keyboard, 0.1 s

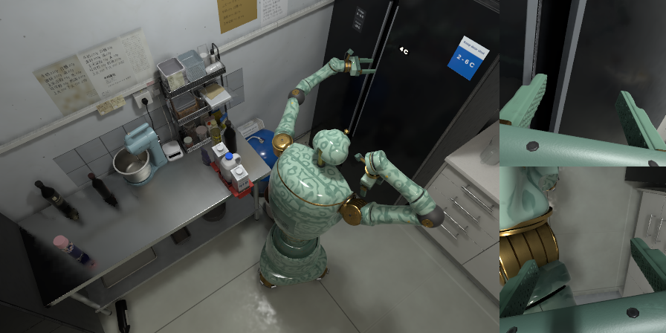R 475 1294 742, 16 98 8, 66 -17 74, 100. L 636 1313 1514, 100 -1 -4, -4 0 -100, 76. Base. Camera 1771, -3 84 55, 100 3 0

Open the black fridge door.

L> d4 f1
